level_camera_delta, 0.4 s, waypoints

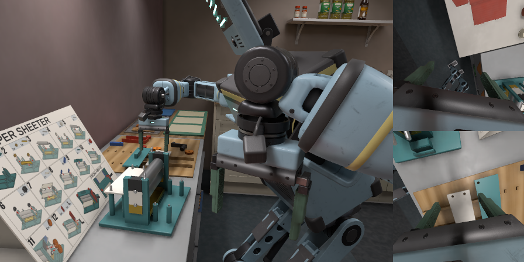R -158 372 1038, 0 99 -12, -99 2 13, 90. L 93 232 362, 0 100 0, -85 0 52, 110. Base. Camera 471, 1 27 96, 100 -3 0

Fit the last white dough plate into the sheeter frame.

R507536535514498500500 L500500500 B500500500
